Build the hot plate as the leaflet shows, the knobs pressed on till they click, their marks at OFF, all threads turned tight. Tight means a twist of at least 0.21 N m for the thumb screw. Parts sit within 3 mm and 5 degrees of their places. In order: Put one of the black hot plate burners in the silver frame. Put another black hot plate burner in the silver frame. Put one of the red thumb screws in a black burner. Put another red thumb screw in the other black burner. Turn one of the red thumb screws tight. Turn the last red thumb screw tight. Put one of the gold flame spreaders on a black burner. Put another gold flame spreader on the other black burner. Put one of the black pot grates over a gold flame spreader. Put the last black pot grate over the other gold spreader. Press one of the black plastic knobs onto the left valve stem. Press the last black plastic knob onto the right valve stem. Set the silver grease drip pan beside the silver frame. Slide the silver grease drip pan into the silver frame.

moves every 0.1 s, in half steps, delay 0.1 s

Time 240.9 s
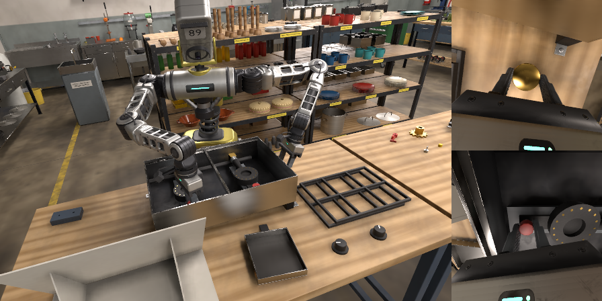C530 R464651423500600500457500590027e412598473 L553670498468594489468500595054e599583561

R497500502500608500500
R498500501501570502500
R499500503501528502515
hold
hold
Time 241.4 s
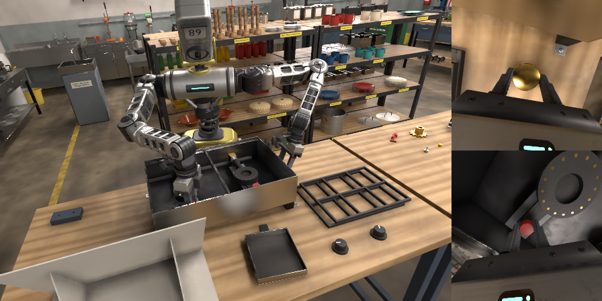C530 R464650423500600499527501596037e413599473 L553670498468594489468500595054e599583561

hold
R500500500502494499500
R500500500500460500500
R499500498500424500500
R499500498500408500500
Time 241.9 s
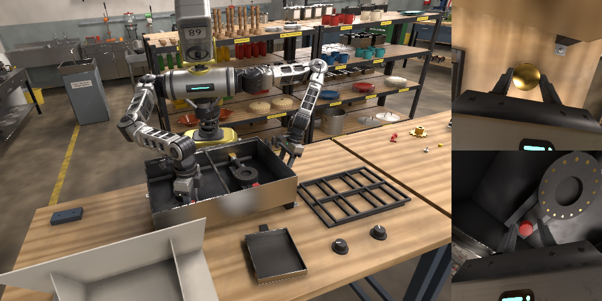C530 R464650423500600500516500599042e412599473 L553670498468594489468500595054e599583561

R500500500500404500500
R500500500500404500500
R500500500500410500500
R500500500500444500500
R500500500500480500500
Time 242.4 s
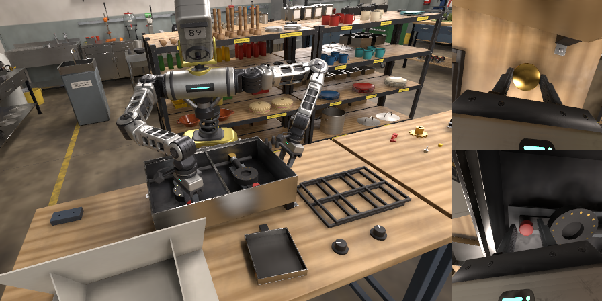C530 R464651423500600500436500577042e412597473 L553670498468594489468500595054e599583561

hold
hold
R500500500500500500460
R500500500500500500460
R500500500500500500473
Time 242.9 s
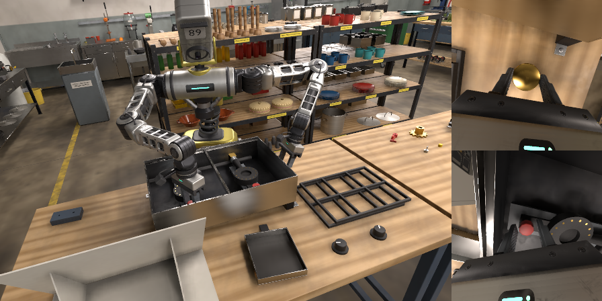C530 R464651423500600500429500571027e412597473 L553670498468594489468500595054e599583561

hold
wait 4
L499464498500498500500e496502524
L497426495500496500500e490504537
L492400486500490500500
L488388477500484500500
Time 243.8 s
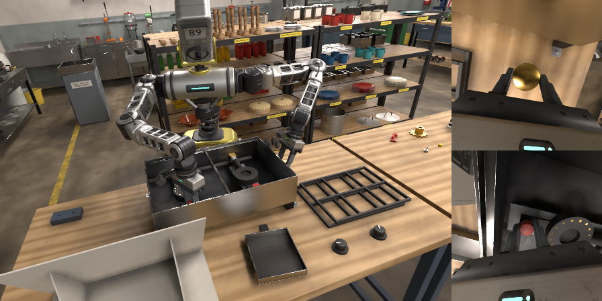C530 R464651423500600500429500570026e412597473 L553662498468594489467500594054e598583565

L484382470500480500500
L480382468500480500500
L477386463500480500500
L471394457500480500500
L451422441499480503500
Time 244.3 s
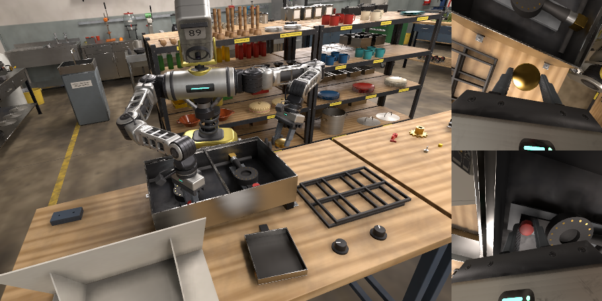C530 R464651423500600500429500570026e412597473 L548631490471594483451500587054e598584563

L431454427498480501500
L413484425500480500500
Re498500501 L404506430498478501500e480492362
L410538443498478501500
L420564455498480501500
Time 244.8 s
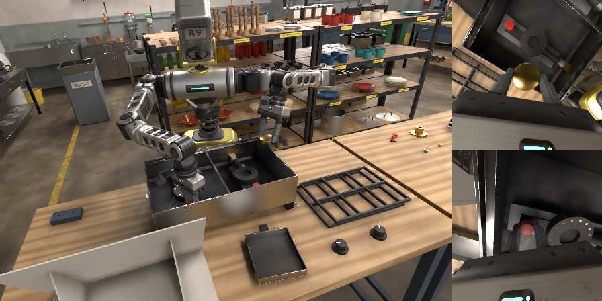C530 R464651423500600500429500571026e412597473 L529621473474594478436500576054e598583529

L436576469498482501500
L452570480498486501500
L476542492500492500500
L493516497
hold
